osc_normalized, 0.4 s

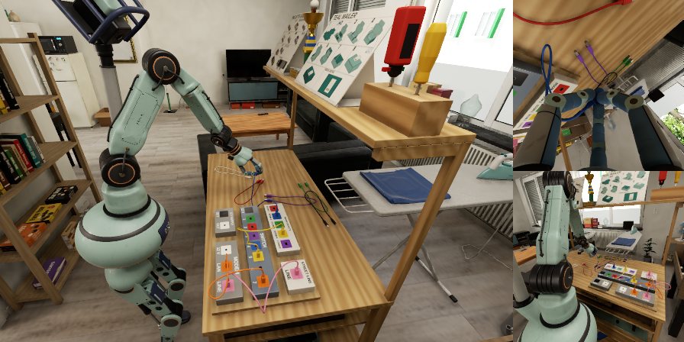R 518 166 1003, 64 4 -77, 74 25 62, 8, tips 0 -15 145, 5 3 142, -14 8 146. Base. Camera 351 -819 1580, 14 85 -50, 99 -16 0

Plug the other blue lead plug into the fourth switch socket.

[-0.032, -0.146, 0.082, -0.011, -0.026, -0.037, 1.00, 0.000, 0.000, 0.000, 0.000, 0.000, 0.000, 0.000, 0.000, 0.000, 0.000, 0.000, 0.000]
